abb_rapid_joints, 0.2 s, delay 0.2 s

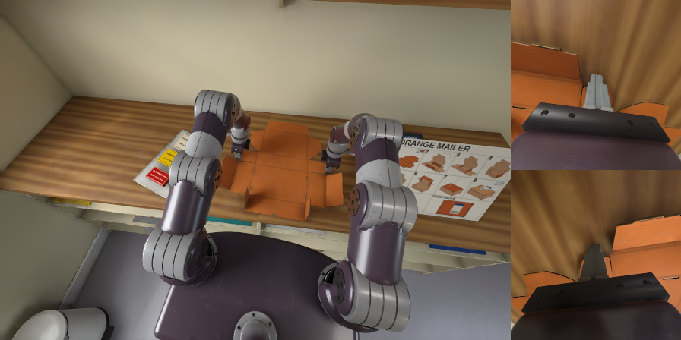R joints 0 62 10 71 -9 36 -83, 558 -206 19, 1 -9 -100, -100 -2 -1, 0. L joints -1 68 -5 83 -11 34 -79, 549 208 20, 1 11 -99, 100 2 1, 0. Torso joints 763. Base. Head 12 58. Camera 12 14 785, 52 11 -85, 21 -98 0
T_ROB_R: MoveAbsJ [-0.4,61.7,9.8,71.5,-9.2,36.4,-83.4], vmax, fine, tool0;
T_ROB_R: g_MoveTo 0.0;
T_ROB_L: MoveAbsJ [-0.6,67.8,-5.0,83.0,-10.9,34.3,-79.0], vmax, fine, tool0;
T_ROB_L: g_MoveTo 0.0;
Set_torso [763.1];
Set_base [0.0,0.0,0.0];
Set_head [11.8,57.7];

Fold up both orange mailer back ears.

T_ROB_R: MoveAbsJ [-0.6,61.7,9.7,71.5,-6.9,36.4,-85.0], vmax, fine, tool0;
T_ROB_L: MoveAbsJ [-0.7,67.8,-5.1,83.0,-8.5,34.2,-81.0], vmax, fine, tool0;
Set_base [0.0,-0.2,0.0];
